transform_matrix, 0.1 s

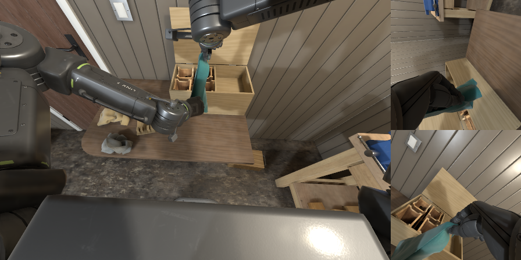R 540 -9 392, 26 -3 -96, 96 -10 27, 0, tips 14 37 105, 23 41 105, 4 40 105, -9 36 47, -18 35 42. L 472 37 226, 74 26 -62, -26 96 9, 0, tips 12 -37 105, 20 -37 104, 6 -42 107, -9 -36 47, -18 -35 43. Base. Head 3 57. Camera 123 4 613, 54 3 -84, 5 -100 0
right matrix: 0.107 0.958 0.264 0.540 0.994 -0.101 -0.035 -0.009 -0.007 0.266 -0.964 0.392; gripper: 0.000; thumb: 0.014 0.037 0.105; index: 0.023 0.041 0.105; middle: 0.004 0.040 0.105; ring: -0.009 0.036 0.047; little: -0.018 0.035 0.042
left matrix: -0.617 -0.264 0.741 0.472 -0.101 0.961 0.259 0.037 -0.780 0.085 -0.620 0.226; gripper: 0.000; thumb: 0.012 -0.037 0.105; index: 0.020 -0.037 0.104; middle: 0.006 -0.042 0.107; ring: -0.009 -0.036 0.047; little: -0.018 -0.035 0.043
base: 0.000 0.000 0.000
head: 0.051 1.002

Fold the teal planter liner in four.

right matrix: 0.029 0.963 0.267 0.542 0.999 -0.019 -0.039 -0.009 -0.033 0.268 -0.963 0.391; thumb: 0.015 0.060 0.095; index: 0.016 0.029 0.100; middle: 0.004 0.032 0.100; little: -0.018 0.035 0.043
left matrix: -0.646 -0.253 0.721 0.467 -0.103 0.964 0.246 0.036 -0.757 0.084 -0.648 0.228; thumb: 0.015 -0.060 0.095; index: 0.016 -0.029 0.100; middle: 0.003 -0.028 0.098; ring: -0.009 -0.035 0.047; little: -0.018 -0.034 0.043
